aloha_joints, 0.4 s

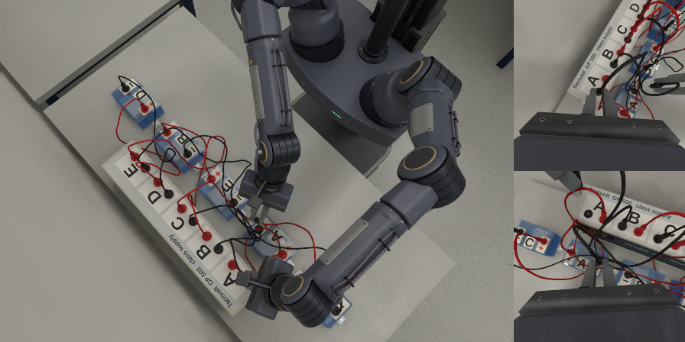R joints -29 55 15 76 -52 44 42, 565 140 173, 44 20 -88, 44 -90 2, 11. L joints 14 52 18 44 -6 73 -70, 680 232 210, 21 -45 -87, -91 -42 0, 11. Torso joints 509. Base. Camera 690 268 1131, -20 -21 -96, -73 68 0
[0.241, 0.913, 0.311, 0.765, -0.108, 1.282, -1.226, 0.10, -0.506, 0.953, 0.268, 1.326, -0.899, 0.765, 0.725, 0.10, 0.509, 0.000, 0.000, 0.000]

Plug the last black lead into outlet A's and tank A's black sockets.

[0.272, 0.944, 0.313, 0.835, -0.104, 1.182, -1.252, 0.00, -0.537, 1.039, 0.180, 1.372, -0.986, 0.615, 0.871, 0.00, 0.510, 0.000, 0.000, 0.000]
